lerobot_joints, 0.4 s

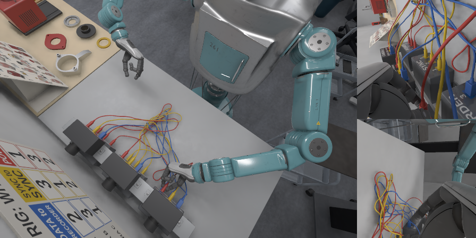R joints 19 85 -19 126 119 -42 -108, 428 -254 204, 65 24 -72, -35 94 0, 13, tips 15 27 124, 15 67 125, 6 43 74. L joints 71 39 -73 84 74 -25 -76, 672 139 142, 82 -1 -57, 5 100 5, 0, tips 16 -36 124, 16 -56 126, 7 -45 63. Torso joints 265. Base. Camera 658 155 809, -31 -20 -93, -63 78 4
{"right_j1.pos": 19.1, "right_j2.pos": 84.8, "right_j3.pos": -19.1, "right_j4.pos": 125.6, "right_j5.pos": 118.9, "right_j6.pos": -41.7, "right_j7.pos": -107.7, "right_grip.pos": 13, "right_thumb_x.pos": 15.0, "right_thumb_y.pos": 27.5, "right_thumb_z.pos": 124.1, "right_index_x.pos": 15.4, "right_index_y.pos": 66.8, "right_index_z.pos": 125.3, "right_middle_x.pos": 6.0, "right_middle_y.pos": 43.2, "right_middle_z.pos": 73.8, "left_j1.pos": 70.8, "left_j2.pos": 39.2, "left_j3.pos": -72.9, "left_j4.pos": 83.6, "left_j5.pos": 74.1, "left_j6.pos": -25.2, "left_j7.pos": -75.9, "left_grip.pos": 0, "left_thumb_x.pos": 16.5, "left_thumb_y.pos": -36.1, "left_thumb_z.pos": 123.9, "left_index_x.pos": 15.9, "left_index_y.pos": -56.4, "left_index_z.pos": 125.9, "left_middle_x.pos": 6.8, "left_middle_y.pos": -44.8, "left_middle_z.pos": 62.6, "t1.pos": 264.9, "forward.pos": 0.0, "left.pos": 0.0, "turn_left.pos": 0.0}

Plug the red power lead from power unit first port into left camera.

{"right_j1.pos": 19.4, "right_j2.pos": 84.3, "right_j3.pos": -19.2, "right_j4.pos": 125.4, "right_j5.pos": 118.5, "right_j6.pos": -42.2, "right_j7.pos": -107.4, "right_grip.pos": 13, "right_thumb_x.pos": 15.1, "right_thumb_y.pos": 26.9, "right_thumb_z.pos": 124.1, "right_index_x.pos": 15.2, "right_index_y.pos": 66.4, "right_index_z.pos": 125.2, "right_middle_x.pos": 5.8, "right_middle_y.pos": 43.5, "right_middle_z.pos": 73.5, "left_j1.pos": 71.7, "left_j2.pos": 38.4, "left_j3.pos": -73.2, "left_j4.pos": 81.8, "left_j5.pos": 75.6, "left_j6.pos": -25.7, "left_j7.pos": -78.3, "left_grip.pos": 0, "left_thumb_x.pos": 20.5, "left_thumb_y.pos": -68.5, "left_thumb_z.pos": 108.0, "left_index_x.pos": 23.3, "left_index_y.pos": -23.4, "left_index_z.pos": 108.0, "left_middle_x.pos": 6.7, "left_middle_y.pos": -45.5, "left_middle_z.pos": 61.9, "t1.pos": 264.9, "forward.pos": 0.1, "left.pos": 0.0, "turn_left.pos": 0.0}
